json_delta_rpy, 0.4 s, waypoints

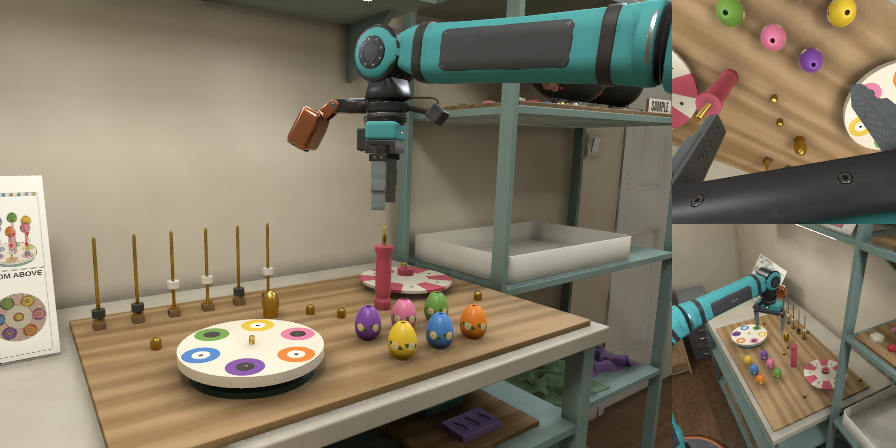R 504 329 235, -1 0 -100, -89 46 1, 110. Base. Camera -261 583 318, 96 -22 -16, -22 -98 1

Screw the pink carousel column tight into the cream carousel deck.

{"arm": {"position": {"x": 100.8, "y": -76.3, "z": -18.9}, "rotation": {"roll": -0.3, "pitch": -0.1, "yaw": 20.4}}}
